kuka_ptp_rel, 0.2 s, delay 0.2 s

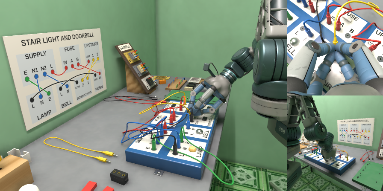R joints 2 118 31 136 -49 34 31, 343 -240 72, 75 7 -65, -40 -75 -54, 3, tips 0 -12 159, 13 0 159, 0 10 157, -9 0 157. Torso joints 572. Base. Camera 651 449 396, -16 -93 -33, -98 18 -5

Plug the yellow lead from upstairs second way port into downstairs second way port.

PTP_REL {A1 0.53, A2 0.61, A3 -0.07, A4 -0.33, A5 0.09, A6 1.10, A7 -0.56}
GRIP(0.0)
SET_middle({middle_x 0.0, middle_y 1.0, middle_z 0.7})
SET_ring({ring_x -1.1, ring_y 0.0, ring_z 1.0})
